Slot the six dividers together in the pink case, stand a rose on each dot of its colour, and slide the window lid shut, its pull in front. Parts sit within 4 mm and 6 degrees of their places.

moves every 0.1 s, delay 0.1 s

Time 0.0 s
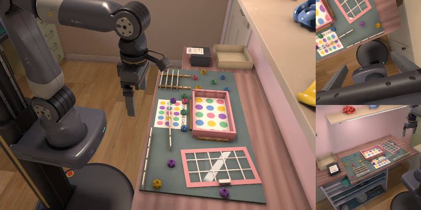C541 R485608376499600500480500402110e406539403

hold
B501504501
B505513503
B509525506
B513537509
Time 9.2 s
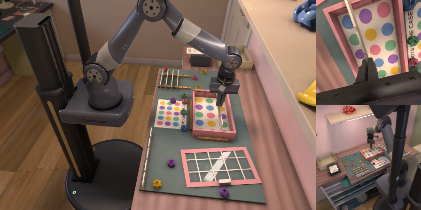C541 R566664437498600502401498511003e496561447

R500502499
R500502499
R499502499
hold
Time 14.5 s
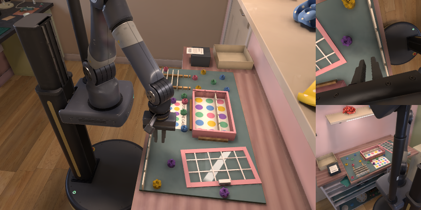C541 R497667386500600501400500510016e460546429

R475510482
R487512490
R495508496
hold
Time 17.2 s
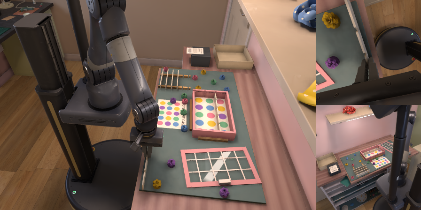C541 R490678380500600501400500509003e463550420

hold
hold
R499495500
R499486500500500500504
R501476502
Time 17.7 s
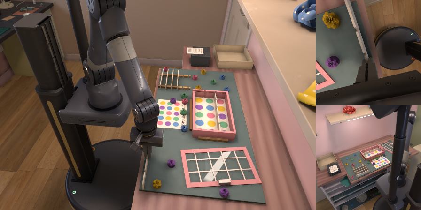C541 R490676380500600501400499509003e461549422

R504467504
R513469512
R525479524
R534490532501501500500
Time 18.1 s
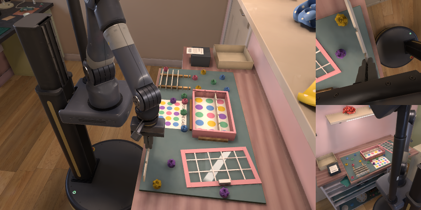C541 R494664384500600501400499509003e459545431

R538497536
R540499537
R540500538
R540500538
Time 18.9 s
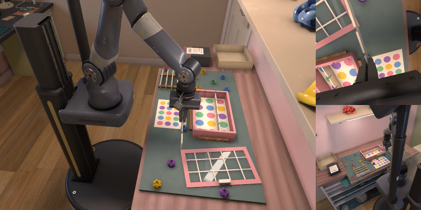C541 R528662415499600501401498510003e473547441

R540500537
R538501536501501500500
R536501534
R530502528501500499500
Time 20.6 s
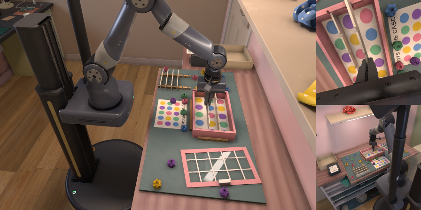C541 R553664438499600503401499511003e487554448

R499503499
R499503500
R499502500
R498501500
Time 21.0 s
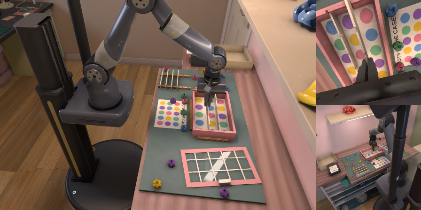C541 R553665438499600503401499511003e488554448

R497501499
R498502499
R499502499
R500502499
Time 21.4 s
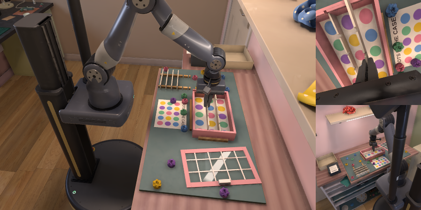C541 R553666438499600503401499510003e488555447

R500502499
R501501500
R501501500
R500501500
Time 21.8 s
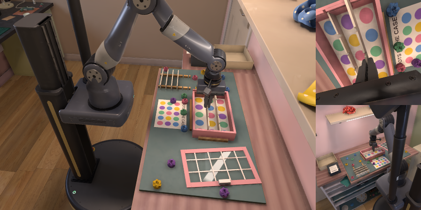C541 R553667438499600503401499511003e489555447

R498501500
R498501500
R498502500
R499504500
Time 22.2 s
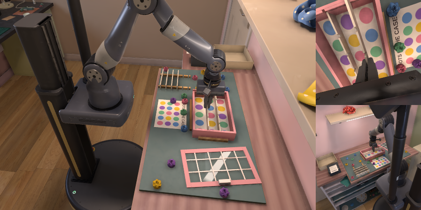C541 R553668438499600503401499511003e489555447

R499506500
R500504499
hold
R499500500
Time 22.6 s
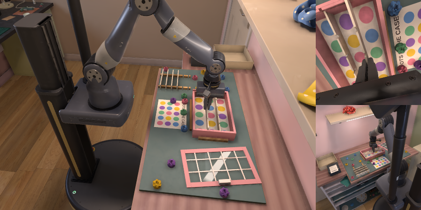C541 R553670438499600503401499511003e490556447

hold
R499501500
R499506500499500500500
R499512500
R499515500499500500500
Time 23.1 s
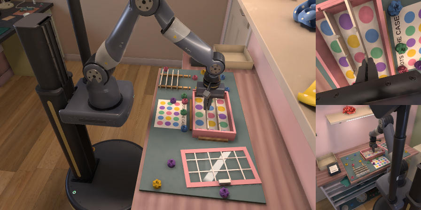C541 R553672438499600502401499511003e492557447

R499514500499500500500
R499508500
hold
hold
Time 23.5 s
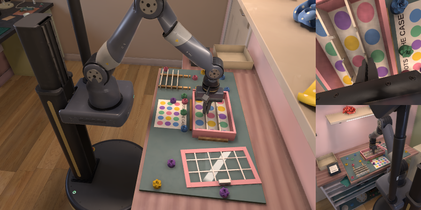C541 R553676438499600501401499510003e494559447

R499501499500500500513
hold
hold
R500499500
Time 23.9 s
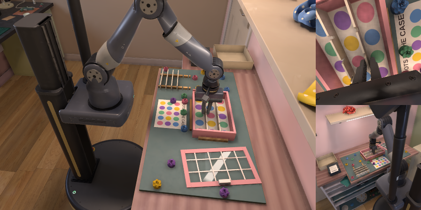C541 R553677438499600501401499510016e494559447

R500494500
R500486500
R498479502
R496478507
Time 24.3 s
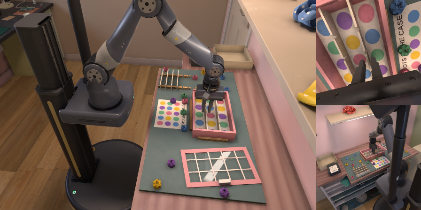C541 R553672438499600501401499510016e491557448

R491481518
R485489532
R481495543
R479498548
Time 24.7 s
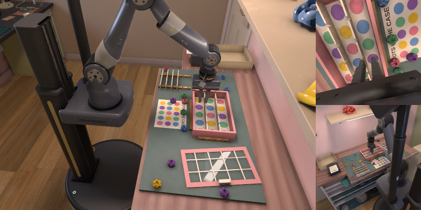C541 R548667451499600500401499510016e485552454

R478499549
R478499549
R479499548
R479499549
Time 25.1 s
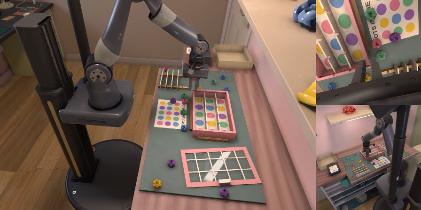C541 R539666472499600500401499510016e479549462

R479499549
R478500549
R479501546
R481503543
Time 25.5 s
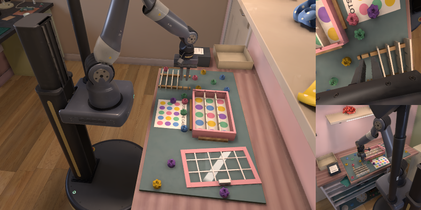C541 R530666493500600500401500510016e475548471

R485507534
R490511521
R496510509
R499505502
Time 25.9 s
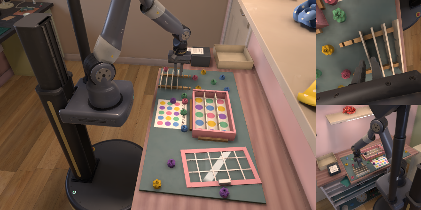C541 R526670503499600500401499510016e476550476

hold
hold
hold
R499506499
R499513498500501500500
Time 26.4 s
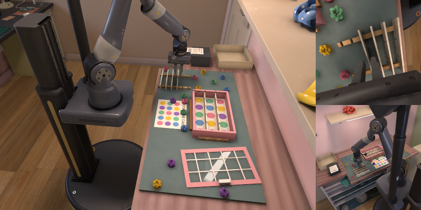C541 R526671503499600500401499510016e477550477

R500516498
R500514499500500500500
R499508500
hold
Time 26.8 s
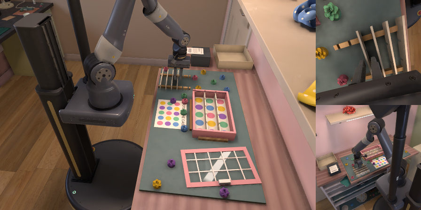C541 R526677503499600500401499511016e480553479

hold
hold
R500499499500500500494
hold
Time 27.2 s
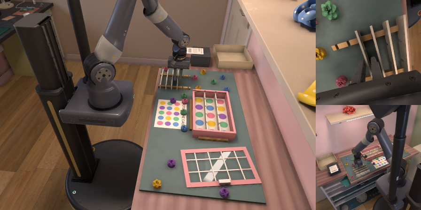C541 R526677503499600500401499511011e480553479

R500500499500500500497
R499500499
R499499499500500500497
hold
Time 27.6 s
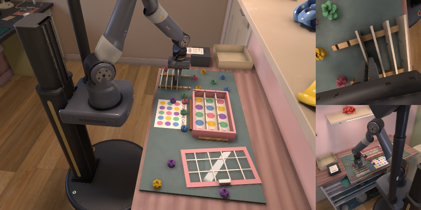C541 R526678503499600500401499511003e480553479

hold
hold
R499495499
R499487499500500500504
R500477498
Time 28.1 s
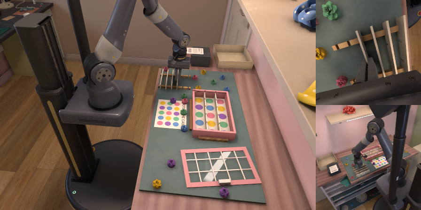C541 R526676503499600500401499511003e479551478

R501470496500498500500
R504471486500493500500
R510479471500485500500
R515488459500479500500
